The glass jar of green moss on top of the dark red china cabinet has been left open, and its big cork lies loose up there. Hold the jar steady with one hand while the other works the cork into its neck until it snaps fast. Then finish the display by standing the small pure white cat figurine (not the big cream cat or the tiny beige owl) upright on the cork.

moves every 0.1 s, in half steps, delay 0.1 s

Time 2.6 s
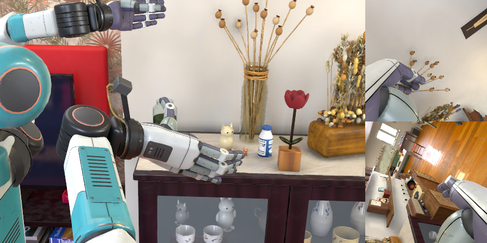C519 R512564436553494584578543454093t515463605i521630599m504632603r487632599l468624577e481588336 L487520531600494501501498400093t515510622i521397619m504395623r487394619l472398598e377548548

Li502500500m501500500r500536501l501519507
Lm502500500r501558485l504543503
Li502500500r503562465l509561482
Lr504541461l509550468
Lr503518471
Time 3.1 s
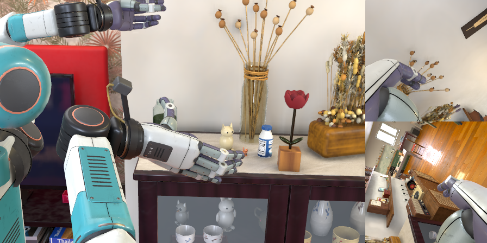C519 R512564436553494584578543454093t515463605i521630599m504632603r487632599l468624577e481588336 L487520531600494501501498400093t515510622i524397619m506395623r490463593l479459589e377548548

Lr501505486l503509483
Rl501500501 Ll502502494
R501506506498498500500t500503502i500496504m500496504r500496504l502497504 L497506506500500502500t500496500i500503501m500504500r500501497l501501497
R503510517496494501500t500507505i500493507m500492507r500493507l502494507 L496512515501502504500t500493500i500506502m500507500l501500498
R510520536493488503500t500509508i500490509m500490509r500490509l503492509 L494520536502504511500t500490500i500509503m500510500
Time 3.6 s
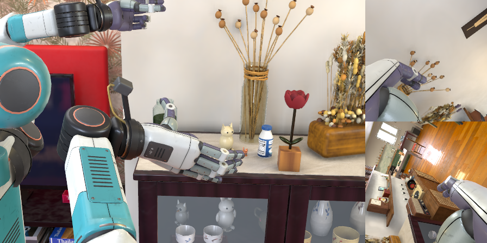C519 R512565437551495586579542455093t515465606i521627602m504629606r487629602l469621581e481589337 L487521532600495501501499400093t515507622i524399620m506398623r491469579l481468571e376550549

R517530557489482504500t500511509i500489509m500489509r500489509l502492509 L493532556503506519500t500494501i500502500m500503500r500500498l501500499
R520540576485476504500t500511508i500489509m500489509r500489509l502494507 L491542571504508523500t501478500i499510502m500511500r500501496l501501497
R519546584485472504500t500510505i500489508m500488508r500489508l501494506 L487548581506510527500t500499500i500501500m500502500r500500499l501500500e466564513
R516548588485470504500t500510504i500496503m500495503r500495503 L487550583507510530500t500495500i500504501m500504500e462548500
R512550587486470502500t500507503i500495503m500495503r500495503l500496504 L487550583507508530500t499508499i500498500m501498500e465532492
